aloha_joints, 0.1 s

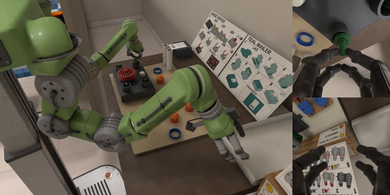R joints 39 -23 86 76 131 132 41, 448 -492 313, 44 -36 -82, 62 78 -1, 60, tips 18 -38 147, 18 38 147, -18 38 147, -18 -38 147. L joints 15 -8 59 65 20 -115 -32, 556 403 153, 27 40 -88, -65 74 14, 8, tips 19 14 146, 18 -10 146, -18 -5 146, -18 6 146. Torso joints 677. Base. Camera 64 -731 839, 33 69 -65, 88 -47 -6
[0.255, -0.137, 1.033, 1.142, 0.343, -2.011, -0.561, 0.06, 0.019, 0.014, 0.146, 0.018, -0.010, 0.146, -0.018, -0.005, 0.146, -0.018, 0.006, 0.146, 0.674, -0.404, 1.501, 1.334, 2.294, 2.304, 0.724, 0.48, 0.018, -0.038, 0.147, 0.018, 0.038, 0.147, -0.018, 0.038, 0.147, -0.018, -0.038, 0.147, 0.677, 0.000, 0.000, 0.000]

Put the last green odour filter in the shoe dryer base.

[0.241, -0.127, 1.025, 1.129, 0.333, -2.009, -0.553, 0.00, 0.019, 0.005, 0.142, 0.018, 0.003, 0.140, -0.018, 0.009, 0.140, -0.018, -0.006, 0.140, 0.676, -0.405, 1.502, 1.335, 2.294, 2.305, 0.723, 0.48, 0.018, -0.038, 0.147, 0.018, 0.038, 0.147, -0.018, 0.038, 0.147, -0.018, -0.038, 0.147, 0.677, 0.000, 0.000, 0.000]
